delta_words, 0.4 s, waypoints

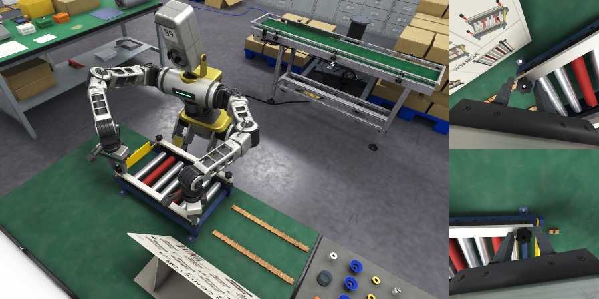R -378 856 722, 0 100 0, -93 0 37, 42. L -68 856 519, 0 100 0, -20 0 98, 42. Base. Camera 997, 3 71 70, 100 -5 0

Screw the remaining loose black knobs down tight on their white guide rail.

R ccw 56 L up 1 ccw 56 B500500500
